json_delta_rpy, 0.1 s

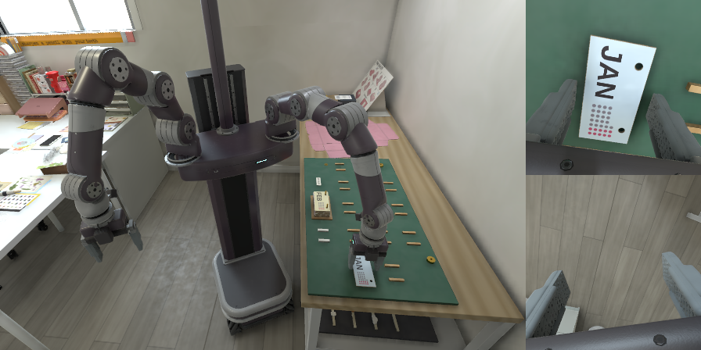R 341 -411 1033, 0 0 -100, 0 100 0, 94. L 518 283 844, 0 -1 -100, 42 91 -1, 72. Base. Camera 931 -165 1621, -77 23 -59, 33 94 -5

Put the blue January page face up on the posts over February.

{"left": {"position": {"x": 0.3, "y": 0.9, "z": -1.8}}}
